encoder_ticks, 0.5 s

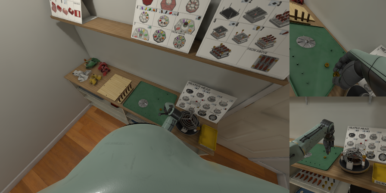R joints 42 -3 109 18 -73 -29, 470 -244 973, 0 0 -100, 98 -22 0, 15, tips 18 38 148, 31 71 151, 8 73 150, -13 52 67. Torso joints 839. Base. Camera 101 -6 1807, 56 -5 -83, -10 -100 0
2521,2015,3285,2248,1214,1718,15,18,38,148,31,71,151,8,73,150,-13,52,67,839,0,0,2048

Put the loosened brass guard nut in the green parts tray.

2414,1956,3198,2133,1404,1906,0,20,52,145,29,61,147,8,69,148,-13,52,67,839,0,0,2048
